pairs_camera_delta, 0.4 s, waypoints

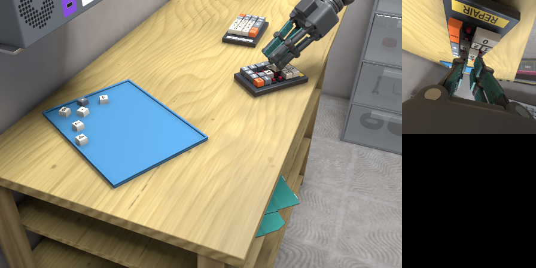R 168 -175 998, -70 71 11, 45 55 -71, 15. Camera 539, 1 -79 -61

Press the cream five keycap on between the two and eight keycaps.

position x=-1 y=+0 z=-2 rotation rx=+0.3 ry=-0.1 rz=-0.5 grip=-10
